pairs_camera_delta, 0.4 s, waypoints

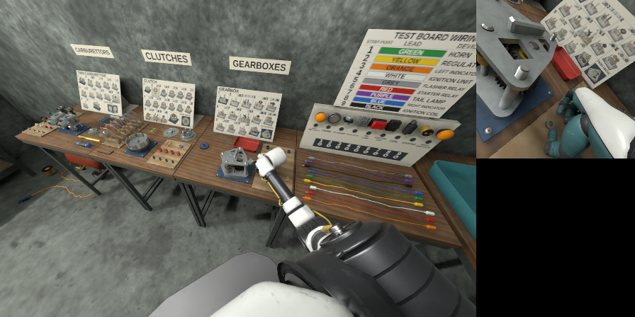R 126 58 864, 0 69 72, -16 -71 68, 16, tips 17 25 107, 17 68 108, 7 44 68, -10 42 59, -22 40 53. Base. Head -29 46. Camera 688, 0 -69 -72

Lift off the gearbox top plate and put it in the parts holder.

position x=+0 y=-23 z=-24 rotation rx=-0.1 ry=+0.0 rz=+0.0 grip=-2 thumb thumb_x=+0 thumb_y=+1 thumb_z=+0 index index_x=+0 index_y=+0 index_z=+1 middle middle_x=-1 middle_y=+0 middle_z=+5 ring ring_x=+0 ring_y=+0 ring_z=+5 little little_x=+1 little_y=-1 little_z=+5 | base forward=+0 left=+0 turn_left=+0.0
